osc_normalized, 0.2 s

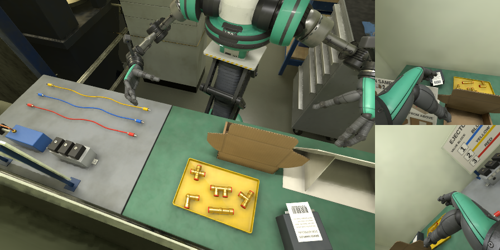R 515 -154 275, 21 98 0, 97 -21 -9, 96, tips 15 -12 123, 21 106 124, 4 106 125, -13 107 122, -28 104 102. L 423 422 340, 33 -44 -84, -76 -65 4, 96, tips 15 12 123, 21 -106 124, 4 -106 125, -13 -107 122, -28 -104 102. Base. Camera 856 246 783, -46 -30 -84, -50 86 -3

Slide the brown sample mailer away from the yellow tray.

[0.000, 0.000, 0.000, 0.000, 0.000, 0.000, -1.00, 0.000, 0.000, 0.000, 0.000, 0.000, 0.000, 0.000, 0.000, 0.000, 0.000, 0.000, 0.000, 0.000, 0.000, 0.000, 0.000, 0.000, 0.000, 0.000, 0.000, 0.000, -1.00, 0.000, 0.000, 0.000, 0.000, 0.000, 0.000, 0.000, 0.000, 0.000, 0.000, 0.000, 0.000, 0.000, 0.000, 0.000, 0.123, -0.058, -0.076]
